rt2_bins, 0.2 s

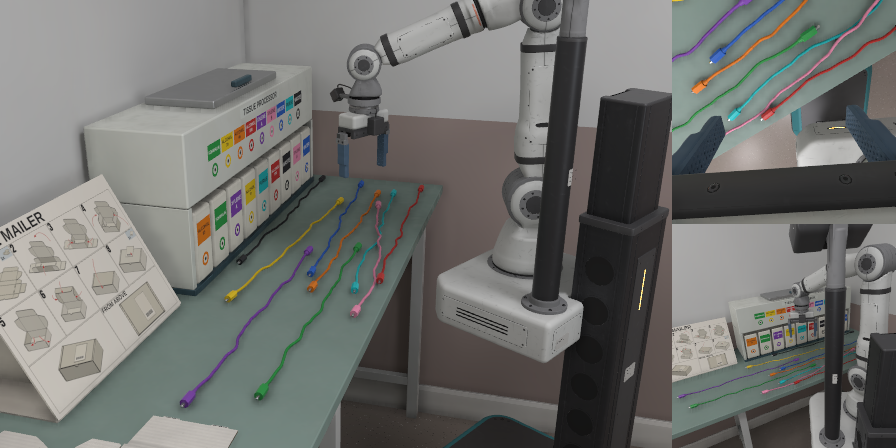R 340 234 231, 0 0 -100, 0 -100 0, 110. Base. Camera -762 1444 713, 65 -67 -35, -71 -70 0

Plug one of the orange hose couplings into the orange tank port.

0 128 128 114 128 128 128 0 128 128 128
